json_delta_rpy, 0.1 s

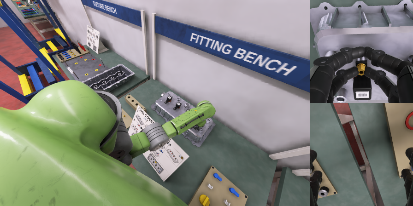R 147 -494 167, 0 0 -100, 42 91 0, 126, tips 18 -74 147, 18 74 147, -18 74 147, -18 -74 147. L 531 15 96, 14 -2 -99, 18 98 1, 0, tips 18 8 145, 18 -1 143, -18 -11 146, -18 12 146. Base. Head 38 53. Camera 90 44 806, 47 37 -80, 61 -79 0

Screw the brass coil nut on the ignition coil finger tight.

{"left": {"position": {"x": 2.4, "y": 2.9, "z": -0.1}, "rotation": {"roll": 1.7, "pitch": 0.0, "yaw": -13.1}}}
